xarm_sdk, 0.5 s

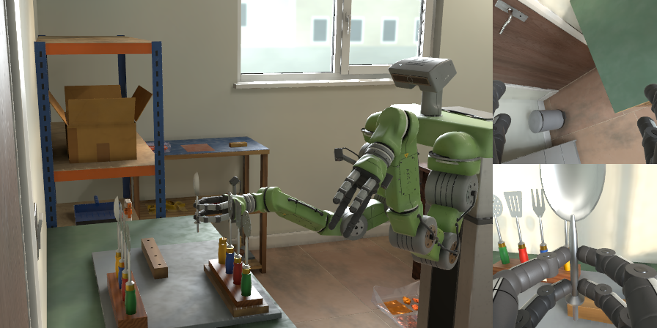R 718 -129 198, 97 24 -1, 24 -97 0, 3, tips 18 -10 146, 18 9 146, -18 9 146, -18 -10 147. L 543 468 352, 66 33 -68, -29 -72 -63, 126, tips 18 74 147, 18 -74 147, -18 -74 147, -18 74 147. Base. Camera 1104 1589 745, -29 -93 -22, -96 29 1
right.set_servo_cartesian([718.0, -128.7, 197.6, 171.1, -89.7, 22.5])
right.set_gripper_position(23)
right.move_thumb(18.1, -10.3, 146.4)
right.move_index(18.4, 9.1, 146.3)
right.move_middle(-18.4, 9.0, 146.4)
right.move_ring(-18.4, -10.4, 146.6)
left.set_servo_cartesian([542.9, 468.4, 351.9, -137.3, -22.4, -41.1])
left.set_gripper_position(850)
left.move_thumb(18.4, 74.0, 146.6)
left.move_index(18.4, -74.1, 146.5)
left.move_middle(-18.4, -74.1, 146.5)
left.move_ring(-18.4, 74.1, 146.5)
base.move(0.0, 0.0, 0.0)

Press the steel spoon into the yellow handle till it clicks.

right.set_servo_cartesian([657.8, -65.6, 204.4, 155.5, -89.8, 38.3])
right.set_gripper_position(0)
right.move_thumb(18.1, -3.6, 143.5)
right.move_index(18.4, -0.5, 142.0)
right.move_middle(-18.4, -0.6, 142.1)
right.move_ring(-18.4, 0.1, 142.6)
left.set_servo_cartesian([542.3, 468.6, 352.0, -137.3, -22.5, -41.1])
base.move(0.1, 0.1, 0.0)
